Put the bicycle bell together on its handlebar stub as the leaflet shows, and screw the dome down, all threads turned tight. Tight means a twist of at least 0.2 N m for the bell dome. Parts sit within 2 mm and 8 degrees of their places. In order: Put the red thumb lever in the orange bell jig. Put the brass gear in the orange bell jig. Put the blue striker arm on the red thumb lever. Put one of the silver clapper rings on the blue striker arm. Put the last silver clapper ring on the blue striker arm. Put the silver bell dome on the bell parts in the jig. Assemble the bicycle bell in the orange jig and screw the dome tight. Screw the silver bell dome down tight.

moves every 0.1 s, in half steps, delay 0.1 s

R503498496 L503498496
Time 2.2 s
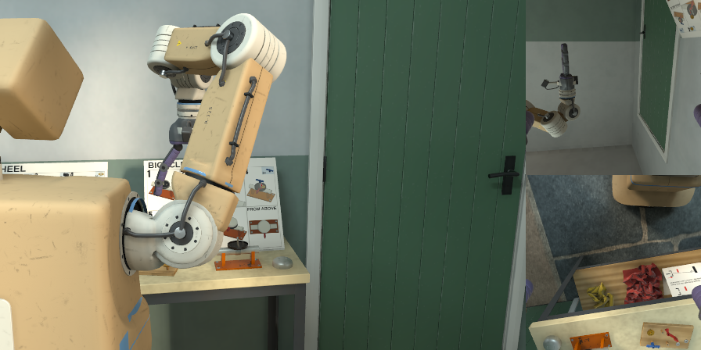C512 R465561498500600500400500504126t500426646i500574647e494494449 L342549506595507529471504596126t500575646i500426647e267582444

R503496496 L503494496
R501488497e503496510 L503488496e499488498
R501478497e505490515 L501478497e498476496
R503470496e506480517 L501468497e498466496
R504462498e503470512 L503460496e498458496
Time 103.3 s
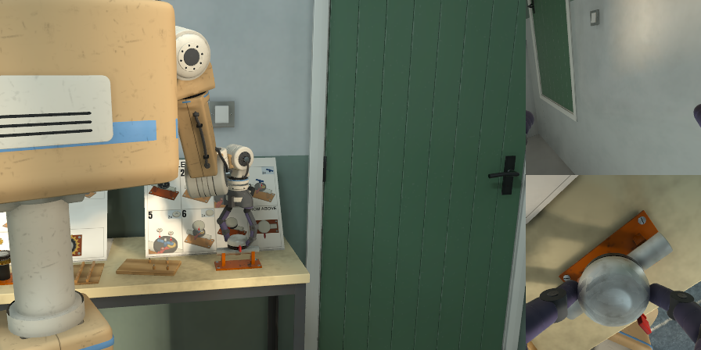C512 R483618588500600500585500448052t500466646i500534646e468560527 L303483491560507580420504559126t500575646i500426647e280514393

R501498497500498500500
R501498497500494500500
hold
hold
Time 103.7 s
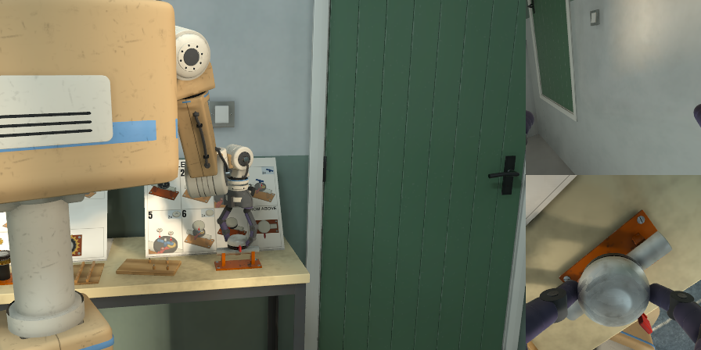C512 R483618588500600500586500448052t500466646i500534646e468560527 L303483491560507580420504559126t500575646i500426647e280514393

hold
R501496497500512500500
R501496497500522500500
R501496497501518502500
hold
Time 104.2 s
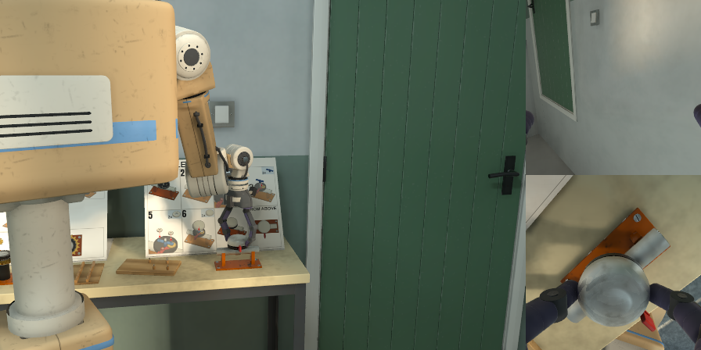C512 R483618588500600500581500441052t500466646i500534646e469559528 L303483491560507580420504559126t500575646i500426647e280514393

hold
R500496496500502500500t500520495i500470491
Rt500507499i500489498
Rt500499500i500501500
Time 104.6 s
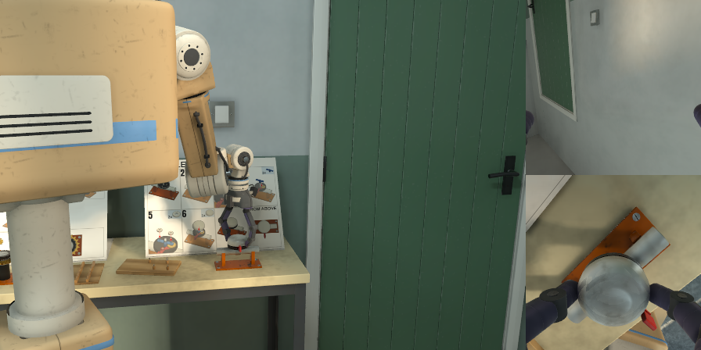C512 R483618588500600500580500440053t500465646i500534646e469559528 L303483491560507580420504559126t500575646i500426647e280514393

R501498497t500497500i500503500
R501498497t500496500i500505500
Rt500493500i500508500
hold
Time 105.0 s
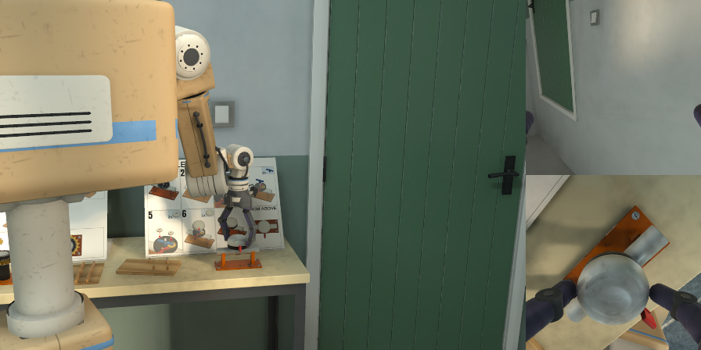C512 R483618587500600500580500440063t500460646i500540646e469559528 L303483491560507580420504559126t500575646i500426647e280514393

Ri500504500
Rt500499500i500501500
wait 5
R503498496
hold
hold
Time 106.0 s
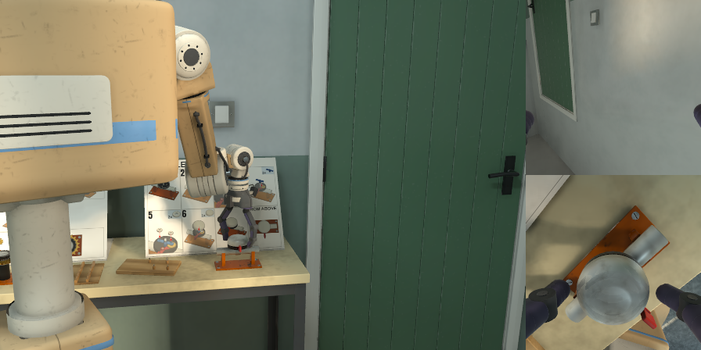C512 R483618587500600500580500440070t500456646i500543646e469560527 L303483491560507580420504559126t500575646i500426647e280514393

hold
R502482499502500499500t500490500i500510500
R502462499506500499500
R498446496516500497500
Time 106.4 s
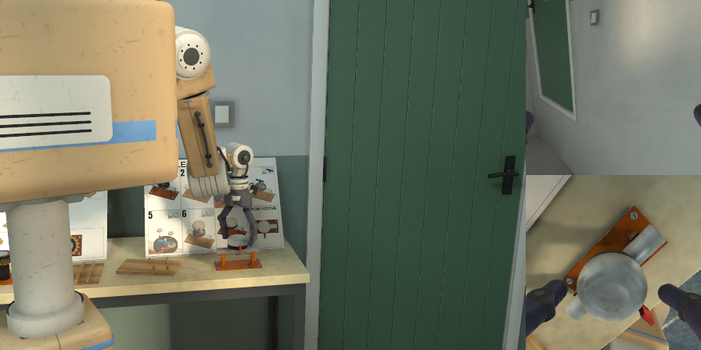C512 R483614587501600502580501440084t500449646i500550647e472560526 L303483491560507580420504559126t500575646i500426647e280514393

R493438495525500497500
R482434491531500496500
R471434490536500496500
R466440490535500494500
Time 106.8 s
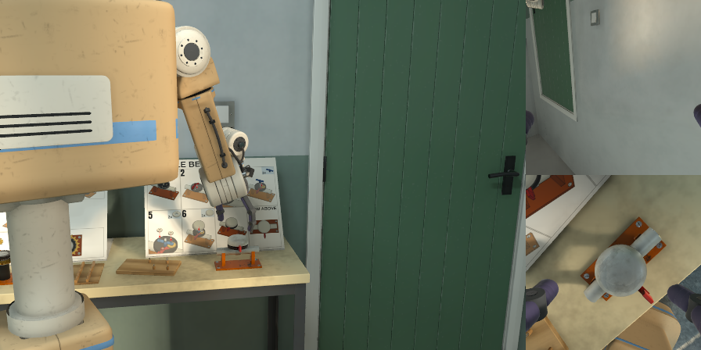C512 R479602587504597523580511441090t500446646i500553646e480561516 L303483491560507580420504560126t500575646i500426647e279514393

R464444490531500496500
R467450491523500498500
R472458493513500500500
R485476496
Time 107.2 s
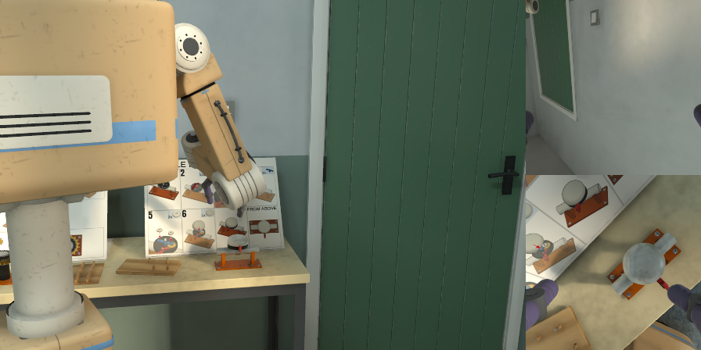C512 R472591585507592539580519443090t500446646i500553646e490558511 L303483491560507580420504560126t500575646i500426647e279514393

R497492499503500501500
R500498500
hold
hold
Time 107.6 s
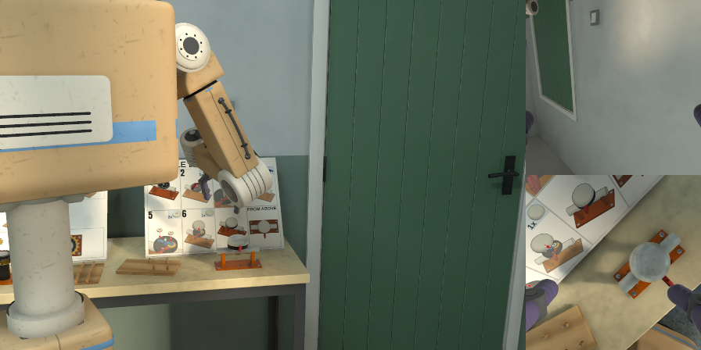C512 R471591585506591540580519444090t500446646i500553646e491558511 L303483491560507580420504559126t500575646i500426647e279514393

hold
hold
hold
hold
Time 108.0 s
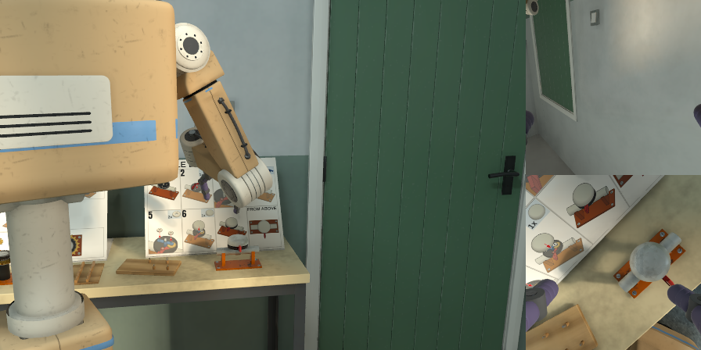C512 R471591585506591540580519444090t500446646i500553646e491558511 L303483491560507580420504559126t500575646i500426647e279514393

hold
hold
hold
hold
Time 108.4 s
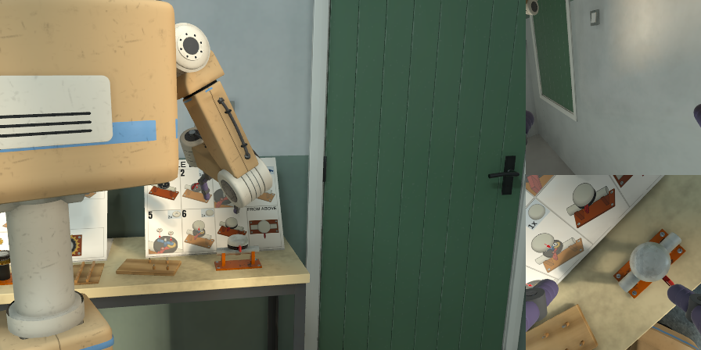C512 R471591585506591540580519444090t500446646i500553646e491558511 L303483491560507580420504559126t500575646i500426647e279514393

done
